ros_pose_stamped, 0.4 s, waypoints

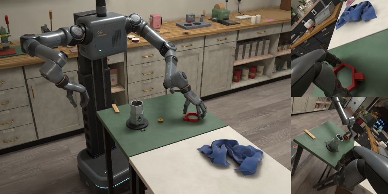R 519 -446 227, 0 0 -100, 25 97 0, 14, tips 17 31 123, 25 62 125, 6 62 124, -14 62 121. L 712 151 27, 0 1 -100, -95 -30 0, 85, tips 17 2 124, 28 -98 126, 6 -101 125, -17 -99 121. Base. Camera 1707 -999 923, -69 56 -46, 63 77 -1
right_pose: {position: {x: 0.5194, y: -0.4463, z: 0.2270}, orientation: {x: 0.128, y: 0.992, z: -0.001, w: 0.002}}
right_gripper: {position: 0.0141}
right_thumb: {thumb_x: 0.0165, thumb_y: 0.0312, thumb_z: 0.1231}
right_index: {index_x: 0.0248, index_y: 0.0618, index_z: 0.1246}
right_middle: {middle_x: 0.0056, middle_y: 0.0616, middle_z: 0.1244}
right_ring: {ring_x: -0.0139, ring_y: 0.0617, ring_z: 0.1207}
left_pose: {position: {x: 0.7120, y: 0.1508, z: 0.0272}, orientation: {x: -0.806, y: 0.591, z: 0.003, w: 0.002}}
left_gripper: {position: 0.0850}
left_thumb: {thumb_x: 0.0170, thumb_y: 0.0022, thumb_z: 0.1243}
left_index: {index_x: 0.0282, index_y: -0.0980, index_z: 0.1260}
left_middle: {middle_x: 0.0056, middle_y: -0.1006, middle_z: 0.1248}
left_ring: {ring_x: -0.0173, ring_y: -0.0994, ring_z: 0.1210}
base: {forward: 0.0000, left: 0.0000, turn_left: 0.000}

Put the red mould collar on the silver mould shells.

right_pose: {position: {x: 0.5194, y: -0.4462, z: 0.2270}, orientation: {x: 0.128, y: 0.992, z: -0.001, w: 0.002}}
right_thumb: {thumb_x: 0.0166, thumb_y: 0.0306, thumb_z: 0.1230}
right_index: {index_x: 0.0244, index_y: 0.0621, index_z: 0.1246}
right_middle: {middle_x: 0.0056, middle_y: 0.0624, middle_z: 0.1244}
right_ring: {ring_x: -0.0140, ring_y: 0.0619, ring_z: 0.1207}
left_pose: {position: {x: 0.7122, y: 0.1506, z: 0.0190}, orientation: {x: -0.807, y: 0.591, z: 0.002, w: 0.002}}
left_gripper: {position: 0.0869}
left_thumb: {thumb_x: 0.0170, thumb_y: 0.0060, thumb_z: 0.1237}
left_index: {index_x: 0.0281, index_y: -0.1002, index_z: 0.1242}
left_middle: {middle_x: 0.0056, middle_y: -0.0986, middle_z: 0.1248}
left_ring: {ring_x: -0.0175, ring_y: -0.0991, ring_z: 0.1210}
base: {forward: 0.0001, left: 0.0000, turn_left: -0.001}
